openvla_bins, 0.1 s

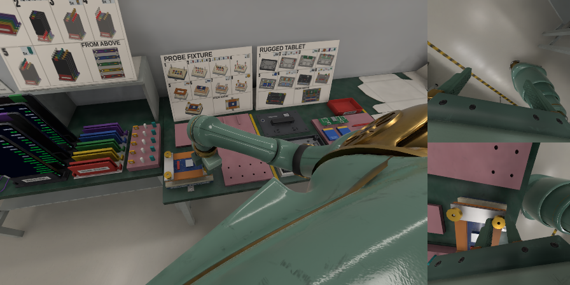R -23 92 612, 0 59 81, 53 68 -50, 26. L -535 376 250, 0 60 80, 79 -50 37, 110. Base. Head -38 53. Camera 624, 0 -60 -80

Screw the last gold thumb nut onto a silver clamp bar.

128 128 128 128 152 161 0 128 128 128 128 128 128 255 128 128 128 128 128
